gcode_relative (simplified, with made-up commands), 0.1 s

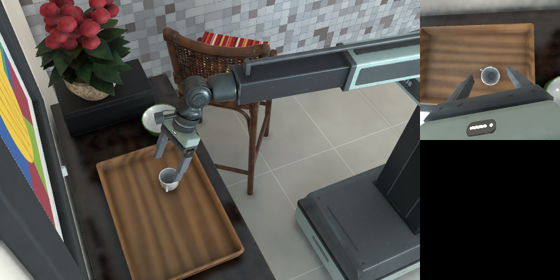R 936 -107 1017, 41 9 -91, 24 -97 1, 90. Camera 1108 603 2020, -25 -58 -78, -92 39 0

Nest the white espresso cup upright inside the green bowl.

G91 G1 X0.8 Y0.3 Z1.6
